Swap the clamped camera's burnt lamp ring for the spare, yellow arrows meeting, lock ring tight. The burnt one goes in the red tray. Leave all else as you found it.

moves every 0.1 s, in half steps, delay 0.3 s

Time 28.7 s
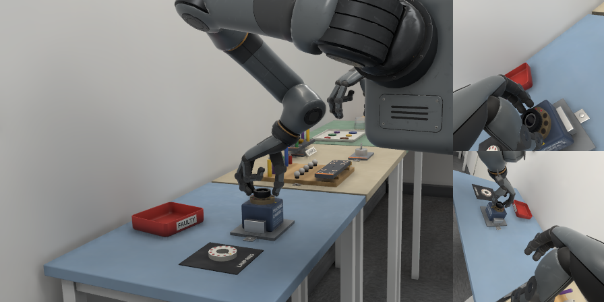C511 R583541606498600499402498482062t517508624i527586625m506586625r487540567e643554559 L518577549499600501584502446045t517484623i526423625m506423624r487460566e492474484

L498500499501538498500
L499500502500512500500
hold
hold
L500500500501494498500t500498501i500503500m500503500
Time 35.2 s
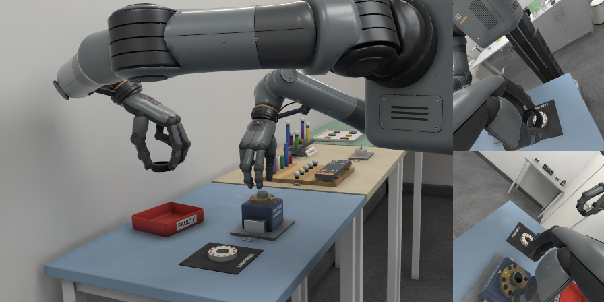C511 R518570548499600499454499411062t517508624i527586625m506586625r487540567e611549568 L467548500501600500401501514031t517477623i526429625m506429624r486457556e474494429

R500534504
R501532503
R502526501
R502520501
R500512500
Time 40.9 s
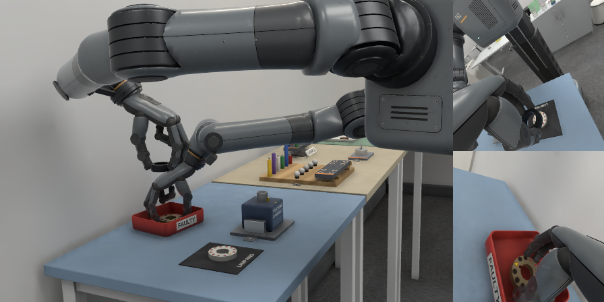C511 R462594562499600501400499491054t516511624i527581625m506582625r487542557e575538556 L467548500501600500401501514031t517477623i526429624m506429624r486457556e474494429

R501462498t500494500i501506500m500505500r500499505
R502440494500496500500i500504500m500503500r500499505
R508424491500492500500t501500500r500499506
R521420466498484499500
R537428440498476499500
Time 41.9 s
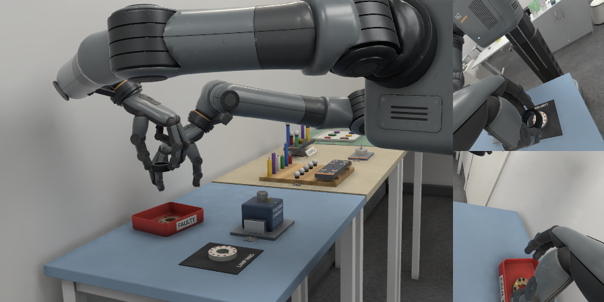C511 R473569545498600501405498470066t517506624i527588625m506588625r487540567e584538564 L467548500501600500401501514031t517477623i526429624m506429624r486457556e474494429

R559518403498472499500
R557532409499474497500
R553546418499474497500
R538556438500478500500
R522560464500482500500
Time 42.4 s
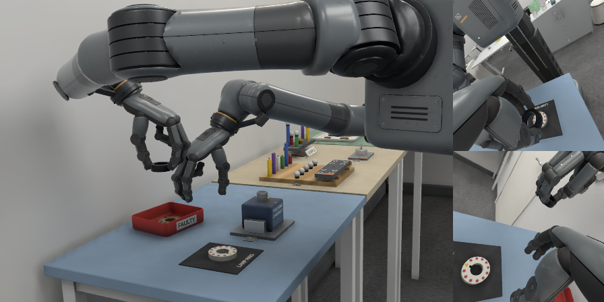C511 R489572519499600501415499448066t517506624i527588625m506588625r487540567e591544563 L467548500501600500401501514031t517477623i526429624m506429624r486457556e474494429

R512554483498488499500
R504540495
R500520500
hold
hold
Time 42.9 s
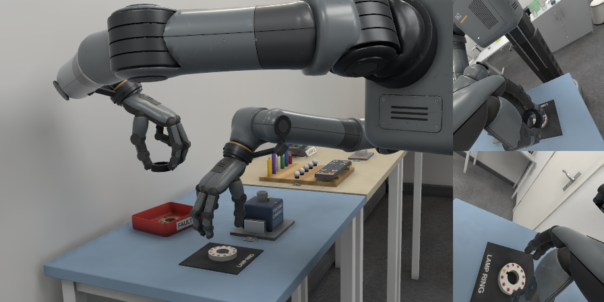C511 R495586510499600500423500436066t517506624i527588625m506588625r487540567e595549560 L467548500501600500401501514031t517477623i526429624m506429624r486457556e474494429

R501514498
R499528497
R499534497
R501532498
R500526500
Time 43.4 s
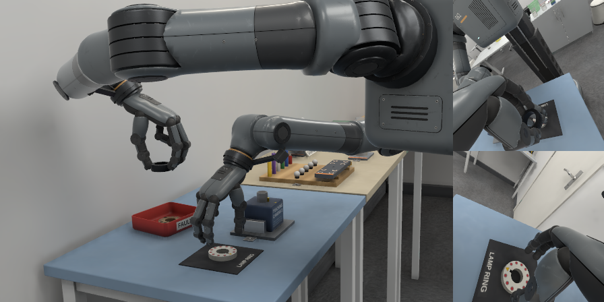C511 R495590509499600500423500436066t517506624i527588625m506588625r487540567e595550559 L467548500501600500401501514031t517477623i526429624m506429624r486457556e474494429

R500518500
R500512500
R500508500
hold
hold
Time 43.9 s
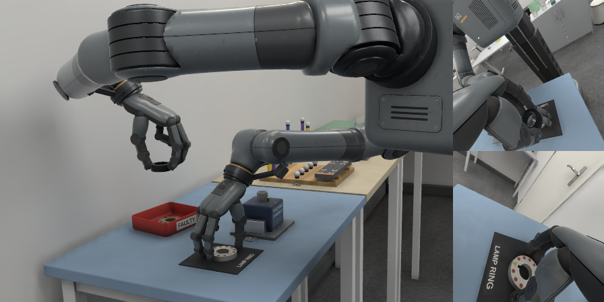C511 R495596509499600500423500436066t517506624i527588625m506588625r487540567e596551558 L467548500501600500401501514031t517477623i526429624m506429624r486457556e474494429

Rt500503500i500498500m500497500
Rt500508500i499492500m500492500
Rt500512500i499489500m500488500
Rt500512500i499489500m500488500
Rt500512500i500495500m500495500
Rt500501500i500499500m500499500
Rt501511499i500496499m500496498r500500498
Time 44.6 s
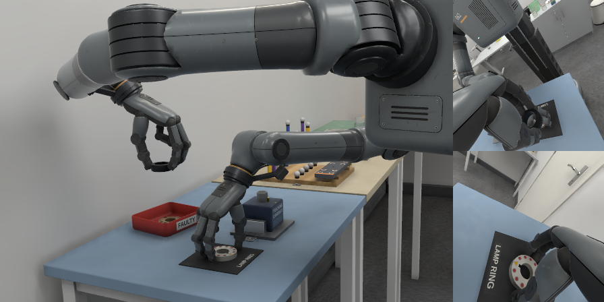C511 R495596509499600500423500436058t517508624i527582625m506582625r487540567e596551558 L467548500501600500401501514031t517477623i526429624m506429624r486457556e474494429

Rt501521497i499491498m500491497r500500497
R500500500t502528496i499487498m500487497
R500494500t502528496m500489497r500500497
R500482500t502529495i499486498m500486497r500500497
R501466503499498502500
R503454503499494502500r500500497
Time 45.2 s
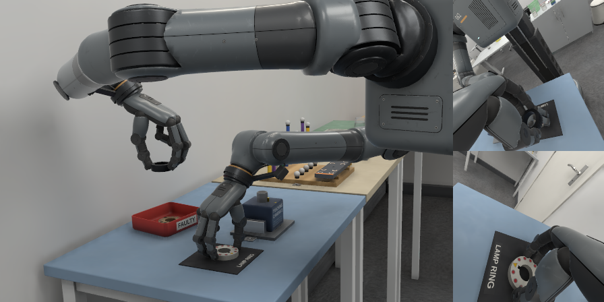C511 R495596509500600500423500436050t517510623i526577624m506577624r487540564e596551558 L467548500501600500401501514031t517477623i526429624m506429624r486457556e474494429

R507442509500490500500r500500497
R512432523500488500500
R522426540500484500500t503528495r500501497
R535428556501482498500
R545438572501480498500
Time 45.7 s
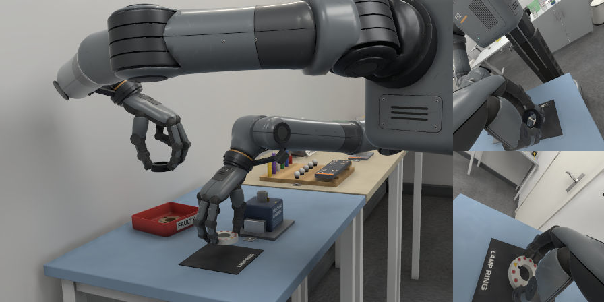C511 R496585511499600500427499432050t516511624i526577625m506577625r487540560e595547563 L467548499501600500401501514031t517477623i526429624m506429624r486457556e474494429

R552452581498480499500
R555466589498480499500r500502499
R555480589501482498500
R551494583501482498500
R545502572499484497500
